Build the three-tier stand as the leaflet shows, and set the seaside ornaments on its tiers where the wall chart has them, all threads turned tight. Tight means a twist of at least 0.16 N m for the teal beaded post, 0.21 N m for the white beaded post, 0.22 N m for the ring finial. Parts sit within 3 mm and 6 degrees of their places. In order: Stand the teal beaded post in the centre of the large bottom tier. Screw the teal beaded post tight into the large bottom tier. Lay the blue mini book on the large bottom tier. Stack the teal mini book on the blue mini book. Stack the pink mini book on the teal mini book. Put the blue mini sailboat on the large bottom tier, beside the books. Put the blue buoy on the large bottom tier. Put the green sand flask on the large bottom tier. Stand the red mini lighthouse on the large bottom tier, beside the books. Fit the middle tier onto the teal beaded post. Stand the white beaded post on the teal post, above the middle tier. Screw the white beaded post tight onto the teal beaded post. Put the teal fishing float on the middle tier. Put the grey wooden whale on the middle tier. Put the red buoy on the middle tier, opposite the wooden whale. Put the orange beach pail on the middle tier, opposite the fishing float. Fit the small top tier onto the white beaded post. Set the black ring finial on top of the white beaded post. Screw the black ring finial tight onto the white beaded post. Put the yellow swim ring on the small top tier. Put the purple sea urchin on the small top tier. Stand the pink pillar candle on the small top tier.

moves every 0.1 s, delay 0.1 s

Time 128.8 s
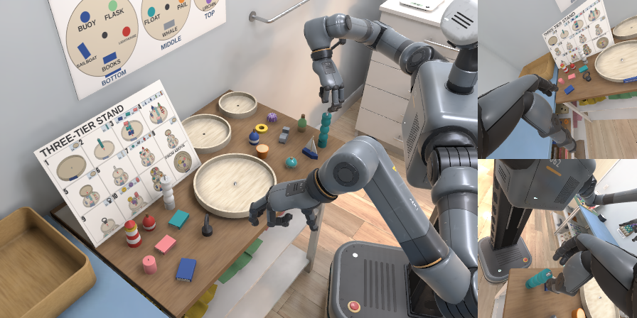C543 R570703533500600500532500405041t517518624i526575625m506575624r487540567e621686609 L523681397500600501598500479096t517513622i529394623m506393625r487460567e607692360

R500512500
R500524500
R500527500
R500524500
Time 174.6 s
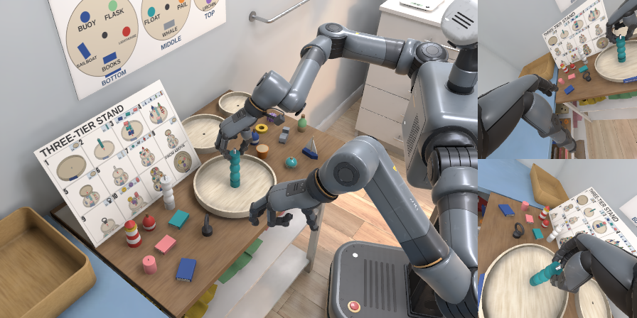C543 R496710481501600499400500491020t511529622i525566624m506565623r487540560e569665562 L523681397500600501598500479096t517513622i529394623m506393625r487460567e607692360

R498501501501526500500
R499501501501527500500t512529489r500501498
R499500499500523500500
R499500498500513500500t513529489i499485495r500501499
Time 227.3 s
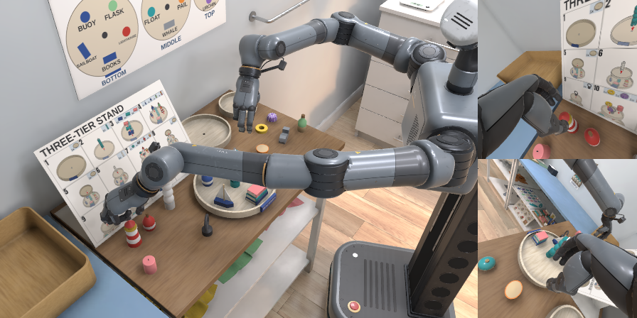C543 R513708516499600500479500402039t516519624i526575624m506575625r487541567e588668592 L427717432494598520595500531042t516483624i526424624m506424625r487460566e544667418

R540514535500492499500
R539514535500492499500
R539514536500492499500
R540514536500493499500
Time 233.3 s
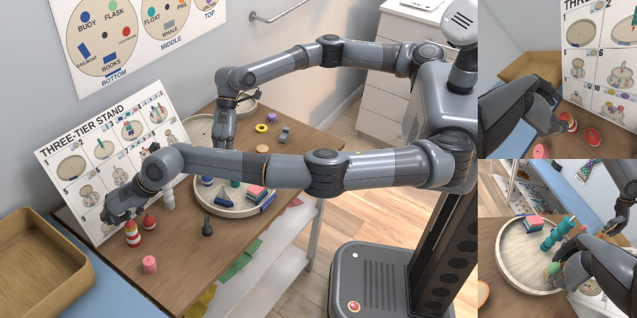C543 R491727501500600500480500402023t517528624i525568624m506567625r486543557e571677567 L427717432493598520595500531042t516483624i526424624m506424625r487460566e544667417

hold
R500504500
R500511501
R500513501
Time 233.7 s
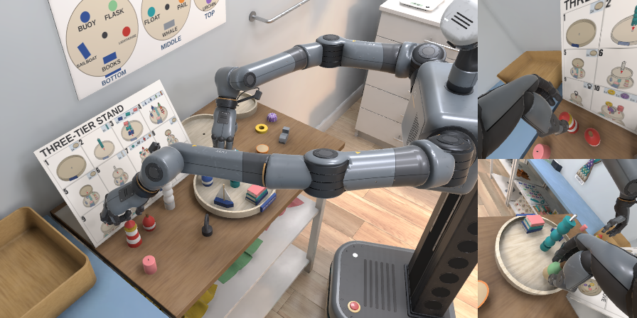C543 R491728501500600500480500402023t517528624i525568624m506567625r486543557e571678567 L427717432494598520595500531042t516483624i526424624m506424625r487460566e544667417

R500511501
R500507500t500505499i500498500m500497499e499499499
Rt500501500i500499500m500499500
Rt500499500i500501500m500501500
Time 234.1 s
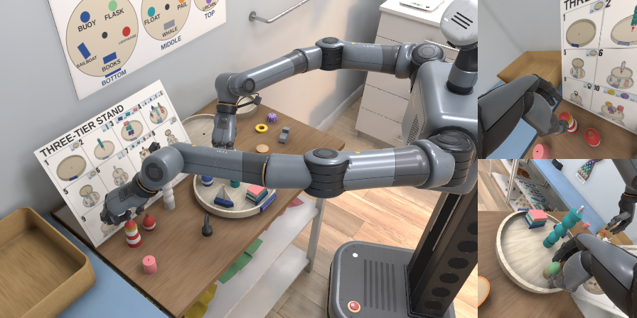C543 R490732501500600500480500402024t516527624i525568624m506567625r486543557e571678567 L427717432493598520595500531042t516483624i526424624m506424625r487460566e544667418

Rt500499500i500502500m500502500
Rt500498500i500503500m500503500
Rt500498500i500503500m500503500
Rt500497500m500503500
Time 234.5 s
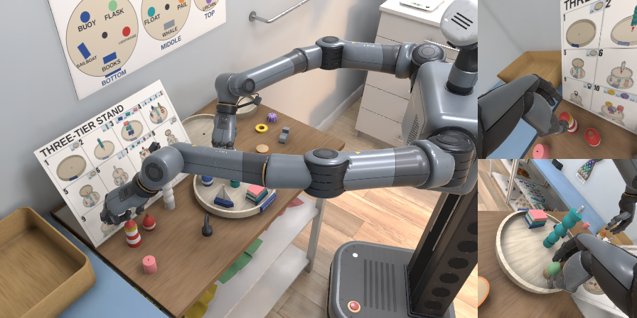C543 R490732501500600500480500402028t516525624i526570624m506569625r486543557e571679567 L427717432494598520595500531042t516483624i526424624m506424625r487460566e544667417

Rt500497500r500499504
Rr500499505
Rr500499505
Rr500499505
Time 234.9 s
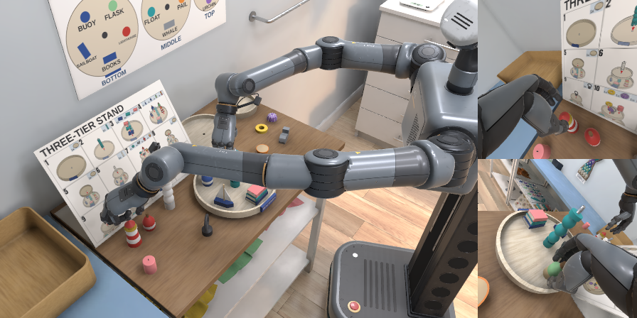C543 R490732501500600500480500402033t516522624i526572624m506572625r487542561e571679567 L427717432493598520595500531042t516483624i526424624m506424625r487460566e544667417

Rr500499505
hold
hold
R501487500r500500501
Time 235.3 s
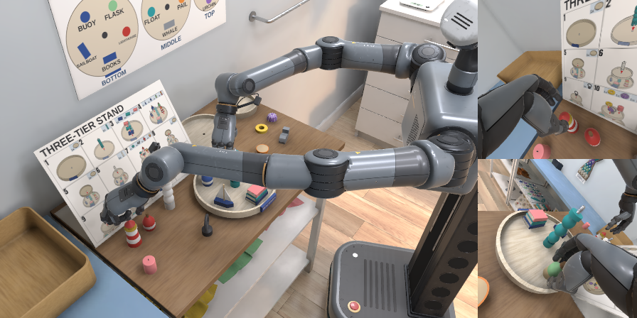C543 R490732501500600500480500402033t516522624i526572624m506572625r487540566e571679567 L427717432493598520595500531042t516483624i526424624m506424625r487460566e544667417

R501475500
R500472500 L501499500
R500476502t501504500i500498500m500497500
R497478512500501499500i500496500m500495500
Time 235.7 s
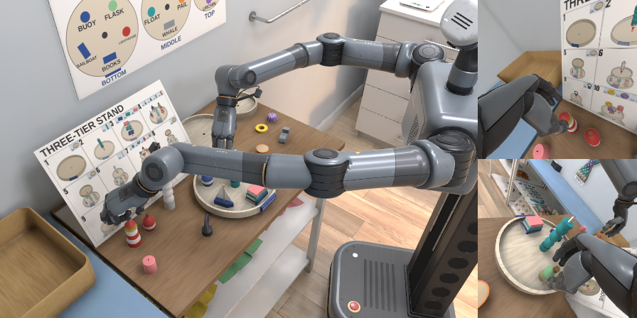C543 R490723501499600500480500402033t516522624i526572624m506572625r487540567e571674567 L427717432493598520595500531042t516483624i526424624m506424625r487460566e544667417

R495480524499503500500t500504500i500496500
R497489532495513502500t500504499i500499500m500498499
R502500534491522504500t500501500i500499500m500499500e528503547
R504508536490526507500i500499500e536503551
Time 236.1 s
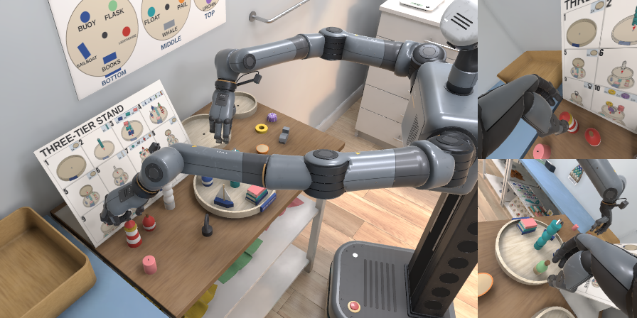C543 R489717513496600494462493408023t517528623i525568624m506567624r487540567e577673579 L427717431494598520595500531042t516483624i526424624m506424625r487460566e544667417

R504512535491527508500
R504514533492527509500
R504515532493527510500
R504514531493525510500
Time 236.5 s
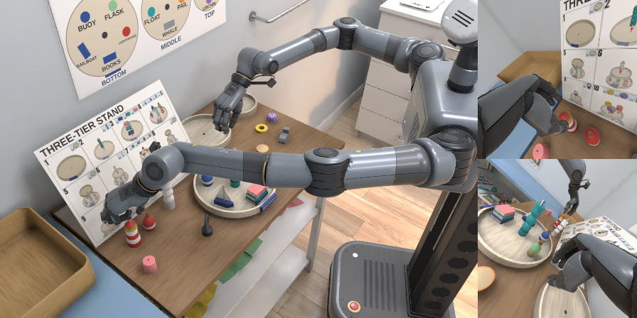C543 R490721527481597487434478428024t517527624i525567624m506567625r487540567e594674597 L427717432494598520595500531042t516483624i526424624m506424625r487460566e544666417

R505513528492523509500e531525519
R504514527492523509500e532547513
R503514529493525509500e531559505
R502513528494524509500
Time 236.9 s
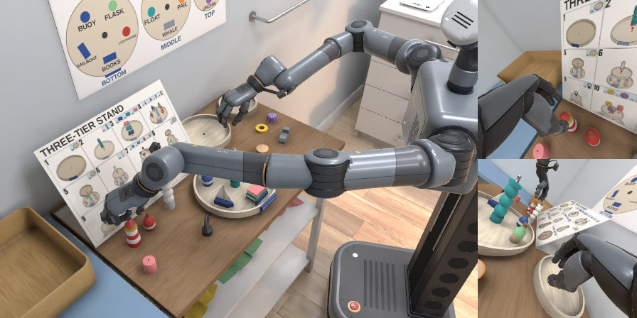C543 R491727539463592486418461459024t517527624i525567624m506567625r487540567e607691602 L427717432494598520595500531042t516483624i526424624m506424625r487460566e544667417

R502511524495520508500
R501507516497514505500
R499504508
hold
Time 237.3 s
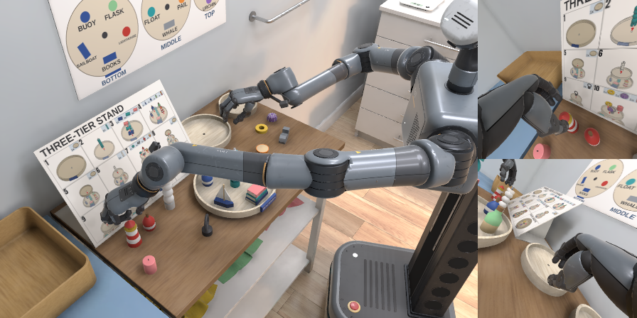C543 R491730548452587490414451483024t517527624i525567624m506567625r487540567e614704601 L427717432493598520595500531042t516483624i526424624m506424625r487460566e544667417

hold
R500500501
hold
hold
R501500501
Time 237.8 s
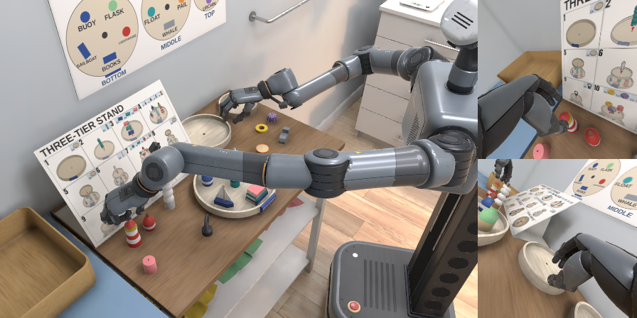C543 R491730548452587491414451484024t517527624i525567624m506567625r487540567e614704600 L427717432493598520595500531042t516483624i526424624m506424625r487460566e544667417

L500499501
hold
hold
hold
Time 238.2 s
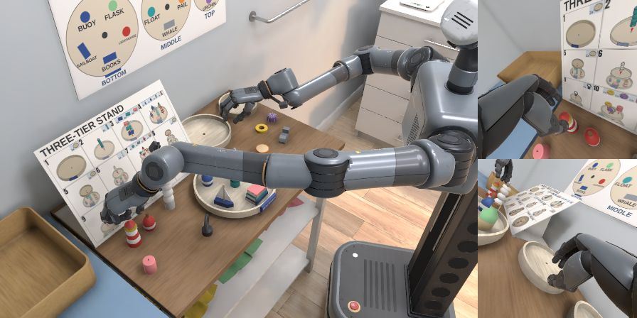C543 R491730548452587491414451484024t517527624i525567624m506567625r487540567e614704601 L427717432493598520595500531042t516483624i526424624m506424625r487460566e544667417

L500511500
L501522500
L500527500
L500527499500499501500
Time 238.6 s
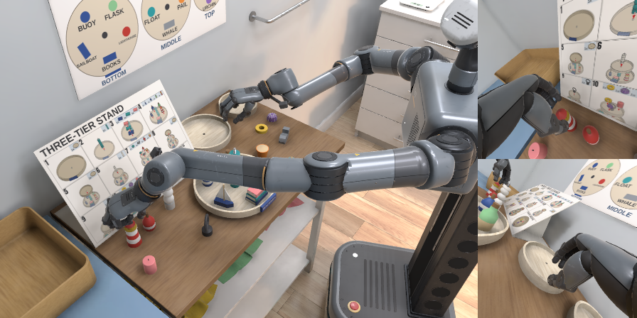C543 R491730548452587491414451484024t517527624i525567624m506567625r487540567e614704601 L427726432494598520595500531042t516483624i526424624m506424625r487460566e544670418

L500525500
L500520499
L500511500
hold
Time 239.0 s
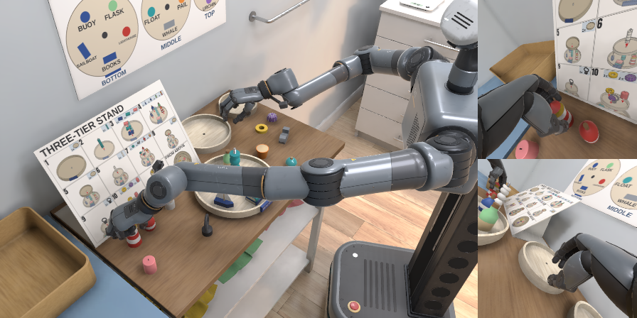C543 R491730548452587491414451484024t517527624i525567624m506567625r487540567e614704601 L427733432493598520595500532042t516483624i526424624m506424625r487460566e544675418

hold
L500499500t500496500i500502500m500503500
Lt500494500i500504500m500505500
Li500504500m500505500
Lt500495500i500504500m500505500
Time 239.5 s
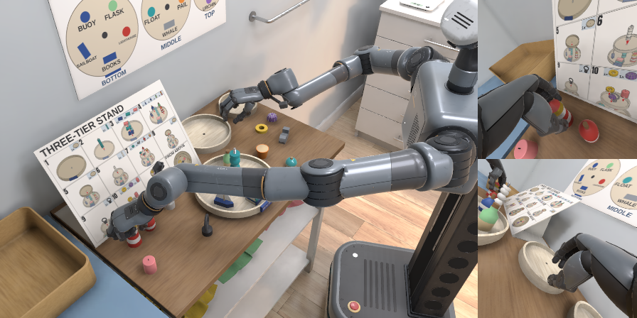C543 R491730548452587491414451484024t517527624i525567624m506567625r487540567e614704601 L427733432493598520595501532033t516478624i526427624m506428625r487460566e544675418

Lt500496500i500504500m500505500
Lt500496500i500504500m500505500
Lt500496500i500504500m500505500
Lt500501500i500504500m500500499
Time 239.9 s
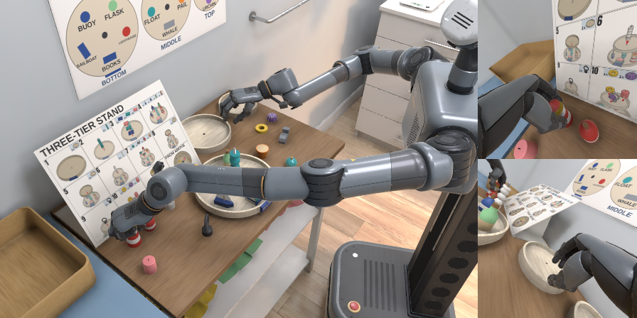C543 R491730548452587491414451484024t517527624i525567624m506567625r487540567e614704601 L427733432493598520595501532026t517475624i525432624m506433625r487460566e544675418

Li500504500m500500499
Li500504500
Li500502500
Lt501494499i500500499m500501500
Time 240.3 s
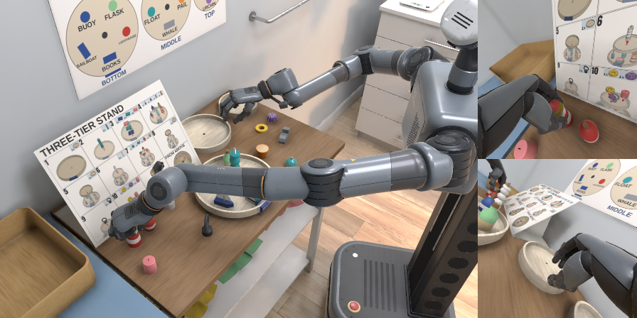C543 R491730548452587491414451484024t517527624i525567624m506567625r487540567e614704601 L427733432493598520595501532026t516476624i525436625m506433624r487460566e544675418

Lt501491498i500501499m500502499r500500497
Lt501493499i500501500m500502500
Li500502500m500503499r500500497
Lt500494499i500504499r500500497
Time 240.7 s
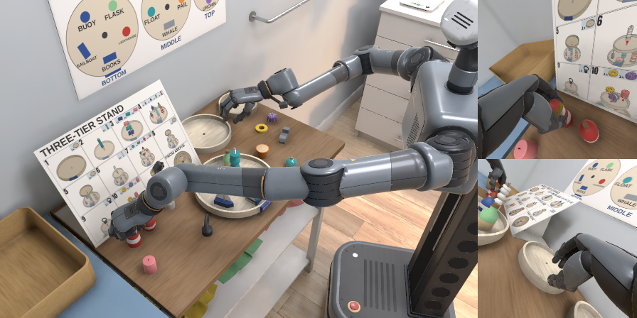C543 R491730548452587491414451484024t517527624i525567624m506567625r487540567e614704601 L427733432493598520595501532024t517473623i525434625m506433624r487460564e544675418

Lr500500497
Lt500493498m500504499r500500497
Lr500500497
L501498500500501500500
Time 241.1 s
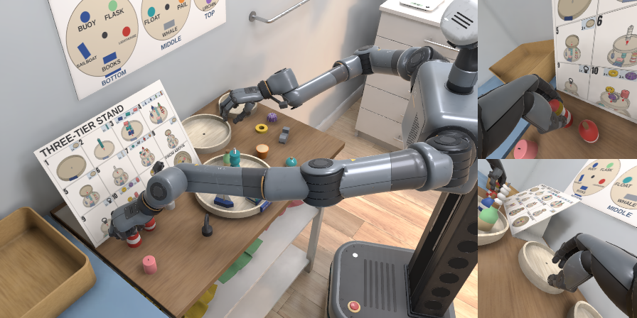C543 R491730548452587491414451484024t517527624i525567624m506567625r487540567e614704601 L427733432493598520595501532023t516473623i525435624m506433624r487460560e544675418

L506486500500503500500r500499498
L515474500500505500500
L529472500500509500500t501492499r500499499e517469452
R501499500 L541476500501513500500t501491498i500505499m500505498r500499499e524468448
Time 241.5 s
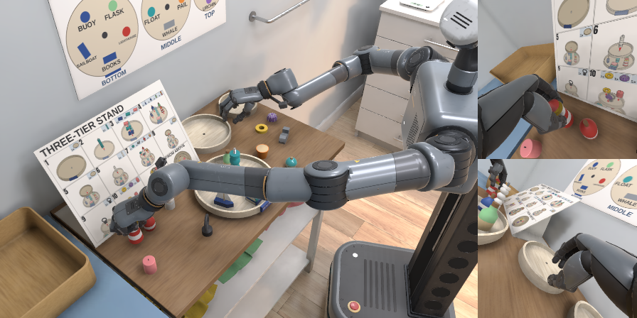C543 R491730548452587491414451484024t517527624i525567624m506567625r487540567e614704601 L434725432494598520597501524023t516473623i525435624m506433624r487459558e548666405

L547478500501516499500t501490498r500499499
L549478501501517499500r500499499
L549478502500517499500
L548478504500517499500
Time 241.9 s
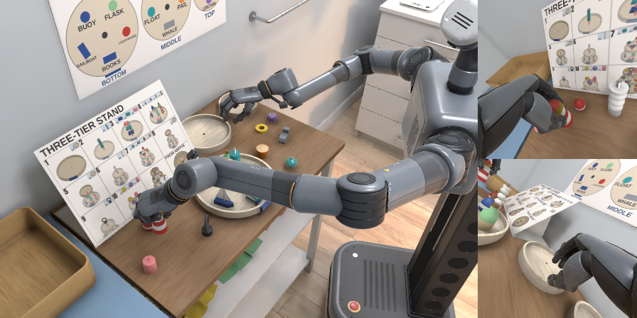C543 R491730548452587491414451484024t517527624i525567624m506567625r487540567e614704601 L455716432499598521600501501022t516473623i525435624m506433624r486457556e562657385

L546481509500518499500
L544484514501519499500
L543488518501519499500
L542490519500519499500
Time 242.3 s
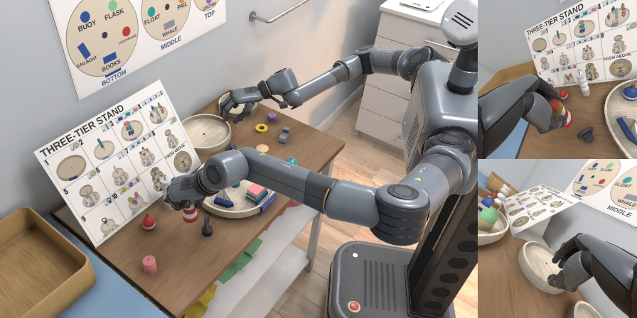C543 R491730548452587491414451484024t517527624i525567624m506567625r487540567e614704601 L472709437503598521597501477022t516473623i525435624m506433624r486457556e574653376

L541490521500519499500
L539489523500519499500e513492494
L537490527500519499500
L534491531500519499500
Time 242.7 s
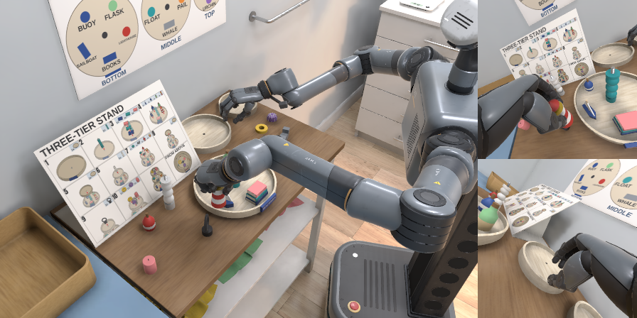C543 R491730548452587491414451484024t517527624i525567624m506567625r487540567e614704601 L490705446509598519587501452022t516473623i525435624m506433624r486457556e580650373

L531494534500519499500
L529497537501519499500
L528499539501519499500
L527499542500518500500
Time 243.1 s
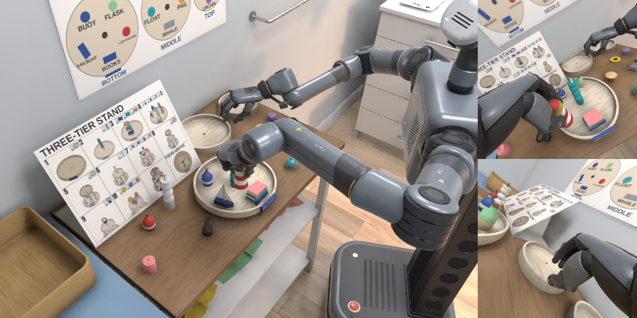C543 R491730548452587491414451484024t517527624i525567624m506567625r487540567e614704601 L505703464515598515568501427022t516473623i525435624m506433624r486457556e577650375

L524502544500518500500e479498517
L521508546500518499500e475499521
L517517545500516500500e473504523
L513525542501514500500e472510524
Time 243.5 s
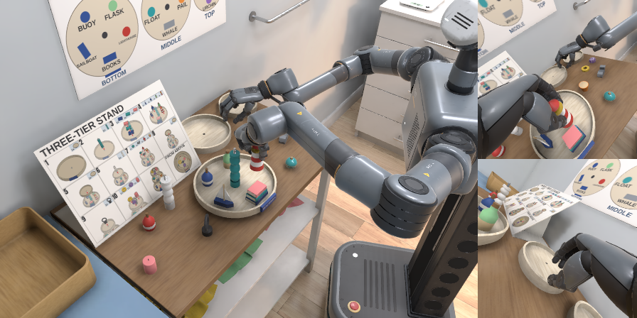C543 R491730549452587491414451484024t517527624i525567624m506567625r487540567e614705601 L513705481518598511549501413022t516473623i525435624m506433624r486457556e566650383

L509531536501513500500e474513524
L504533529501511500500
L496529514500506500500
L489523499
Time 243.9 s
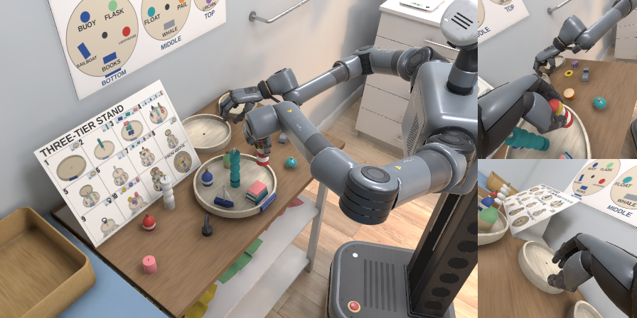C543 R491730549452587491414451484024t517527624i525567624m506567625r487540567e614705601 L516720495520598508532501405022t516473623i525435624m506433624r486457556e557656392

L491513494
R500499499 L497504496
L499500499
hold
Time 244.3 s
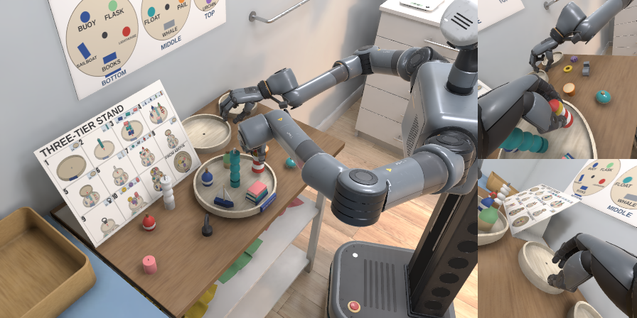C543 R491730548452587491414451484024t517527624i525567624m506567625r487540567e614704601 L513723493520598508532501405022t516473623i525435624m506433624r486457556e556658392

L500500500
L500506499500500501500
L501512499
L501513500500501501500
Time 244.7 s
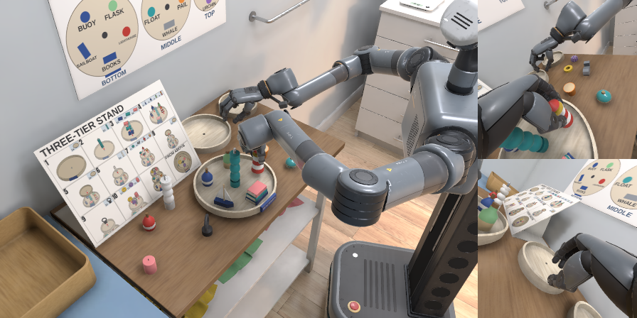C543 R491730548452587491414451484024t517527624i525567624m506567625r487540567e614704601 L513726493519598508532501405022t516473623i525435624m506433624r486457556e556659392

L500510500t501492499i500504499m500504499
Lt500497500i500501500m500502500
Lt500501500i500499500m500499500
Li500499500
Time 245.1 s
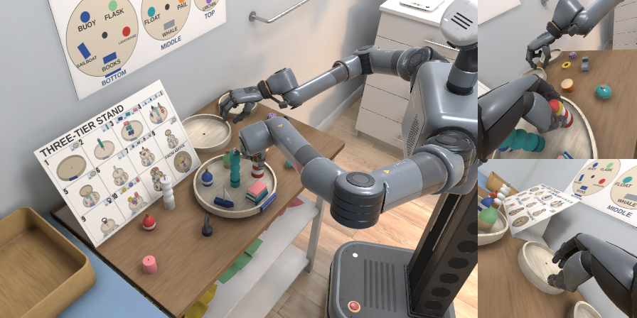C543 R491730548452587491414451484024t517527624i525567624m506567625r487540567e614704601 L513729493519598507531501405024t516474624i525435625m506433625r486457556e555660393

Lt500502500i500498500m500498500
Lt500502500i500497500m500498500
Lt500505500i501494500m500495500r500500501
Lt500505500i501493500m500495500r500501505
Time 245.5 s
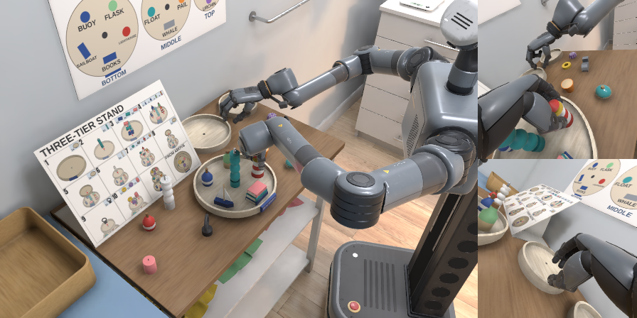C543 R491730548452587491414451484024t517527624i525567624m506567625r487540567e614704601 L513729493519598507531501405033t516478624i526430624m506429624r486457557e556660393

L500500500m500496500
Lr500501505
Lr500501505
Lr500501505
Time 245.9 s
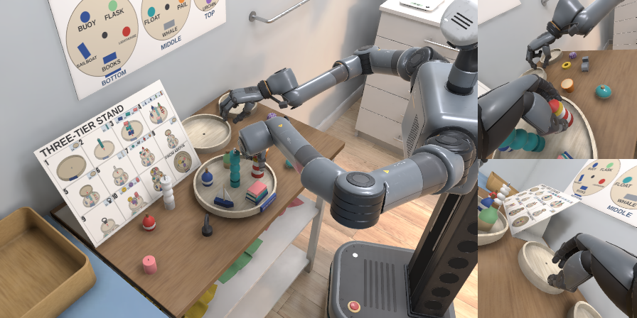C543 R491730548452587491414451484024t517527624i525567624m506567625r487540567e614704601 L513729493519598507531501405038t516481624i526426625m506426624r487459564e555660393

hold
Lt501500500
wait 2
L500487500
R500501500 L500474500e503488499
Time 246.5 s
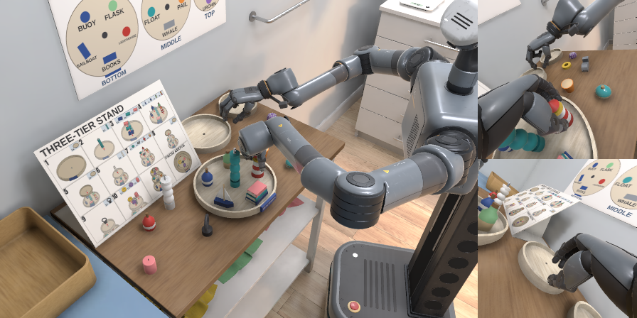C543 R491730548452587491414451484024t517527624i525567624m506567625r487540567e614705601 L513728493519598507531501405038t517481624i526426625m506426624r487459566e556660392

L499465499500499500500e505484498
L496461498500498501500t500501500i500499500m500499500
L485460493499495501500
L473461488498491502500i500499500m500499500
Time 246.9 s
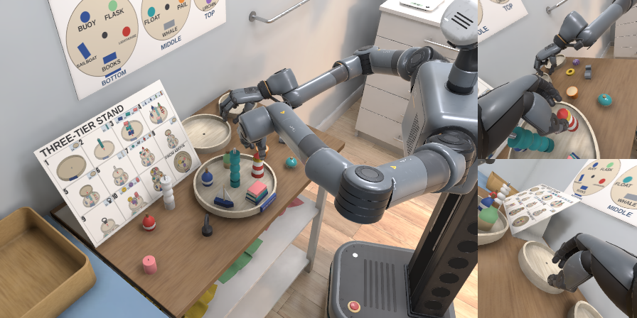C543 R491731548452587491414451484024t517527624i525567624m506567625r487540567e614705601 L512713493517598508534502406039t517481624i526425625m506425624r487459566e558653391

L465464485498488502500
L461469483499486503500e502488503
L457482481498485503500
L454494479498484504500
